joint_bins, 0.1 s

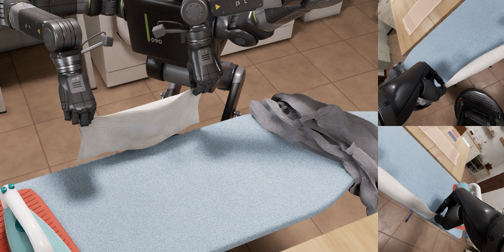R joints 116 28 -86 89 92 -71 16, 554 -36 1013, 0 -10 -100, 69 72 -7, 0, tips 15 30 124, 19 43 123, 6 45 63, -10 43 56, -22 42 51. L joints -16 140 57 130 118 -85 118, 335 170 1015, -21 -21 -95, -66 -69 30, 0, tips 15 -37 123, 17 -51 124, 6 -45 63, -10 -43 56, -22 -42 51. Torso joints 187. Camera 1345 517 1893, -68 -25 -69, -35 94 2

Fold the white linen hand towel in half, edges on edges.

128 128 128 128 128 128 128 0 128 128 128 128 128 128 128 128 128 128 128 128 128 128 128 128 128 128 128 128 128 128 1 128 128 128 128 128 128 128 128 128 128 128 128 128 128 128 128
